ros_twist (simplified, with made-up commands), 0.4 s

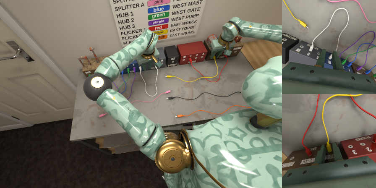R 648 -168 55, 14 0 -99, 0 100 0, 24. L 598 252 107, 17 4 -98, -26 97 0, 22. Base. Camera 83 296 692, 51 2 -86, -13 -99 -9

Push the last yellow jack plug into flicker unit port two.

right_twist: {linear: {x: -0.037, y: -0.011, z: 0.077}, angular: {x: 0.00, y: 0.00, z: 0.00}}
right_gripper: {position: 0.024}
left_twist: {linear: {x: 0.000, y: 0.000, z: 0.000}, angular: {x: 0.00, y: 0.00, z: 0.00}}
left_gripper: {position: 0.022}
cmd_vel: {linear: {x: 0.000, y: 0.000}, angular: {z: 0.000}}
